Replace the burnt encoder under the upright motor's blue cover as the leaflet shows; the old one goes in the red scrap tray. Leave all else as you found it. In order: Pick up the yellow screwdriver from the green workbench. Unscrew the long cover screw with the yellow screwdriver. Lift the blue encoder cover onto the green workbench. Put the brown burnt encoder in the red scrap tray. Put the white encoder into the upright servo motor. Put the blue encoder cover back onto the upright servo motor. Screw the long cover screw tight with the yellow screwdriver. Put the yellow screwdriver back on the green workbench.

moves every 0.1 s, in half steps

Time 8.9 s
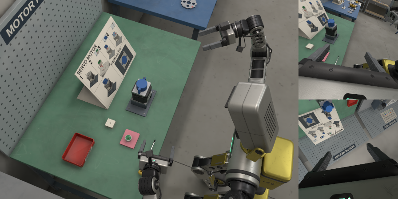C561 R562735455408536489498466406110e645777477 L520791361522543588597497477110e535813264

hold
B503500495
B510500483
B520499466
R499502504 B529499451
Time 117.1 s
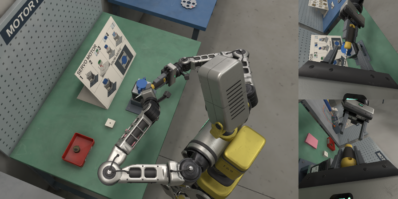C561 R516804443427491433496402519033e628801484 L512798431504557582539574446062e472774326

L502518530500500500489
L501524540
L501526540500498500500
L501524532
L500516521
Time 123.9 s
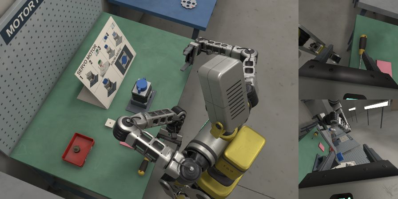C561 R554806479447473420502405531089e638798483 L530839367475573437407499537090e484771370

L526492489
hold
hold
L500500500
hold
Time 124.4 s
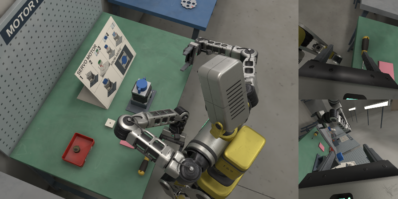C561 R554806479447473420502405531089e638798483 L532838366475573437407500536090e485772372

hold
hold
hold
hold
hold
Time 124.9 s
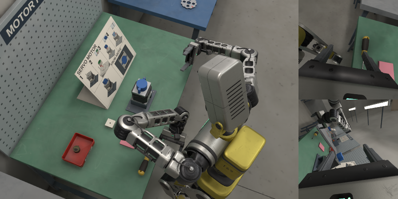C561 R554806479447473420502405531089e638798483 L532838366475573437407500536090e485772372

done
